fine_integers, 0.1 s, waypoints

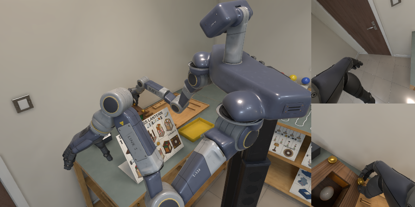R 450 -653 209, 0 1 -100, 61 -79 -1, 18, tips 14 30 124, 24 64 125, 6 61 124, -10 41 58, -22 41 53. L 535 210 504, 0 0 -100, -100 0 0, 96, tips 15 12 123, 21 -106 124, 4 -106 125, -13 -107 122, -28 -104 102. Base. Camera 338 688 963, -3 -87 -49, -100 6 -4
45044,-65284,20899,-29674,-10105,6,1755,1407,2972,12424,2359,6352,12486,644,6102,12438,-990,4080,5775,-2161,4065,5264,53501,20972,50446,22210,-22208,-32,9600,1505,1200,12308,2110,-10567,12423,401,-10621,12530,-1254,-10687,12155,-2814,-10438,10222,0,0,0

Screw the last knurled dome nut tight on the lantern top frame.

45160,-65413,20966,-30985,-4937,128,349,1653,4142,12124,2257,5803,12331,627,5779,12305,-997,4109,5715,-2161,4165,5064,53519,20953,50434,22208,-22208,-12,9600,1505,1199,12308,2110,-10567,12423,401,-10621,12529,-1254,-10687,12155,-2814,-10438,10222,-30,-23,-2
